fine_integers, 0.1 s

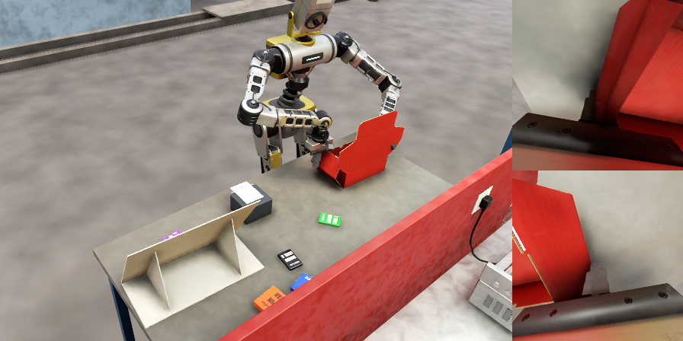R 381 -169 82, 1 -2 -100, 0 -100 2, 0. L 385 138 21, -28 1 -96, -2 -100 0, 9. Base. Camera 1434 -1242 1117, -65 48 -59, 57 82 3
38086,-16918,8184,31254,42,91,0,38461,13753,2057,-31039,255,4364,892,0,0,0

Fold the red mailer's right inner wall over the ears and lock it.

38261,-15238,10184,31341,179,106,1300,37923,13632,1321,-30895,234,5478,0,8,2,0
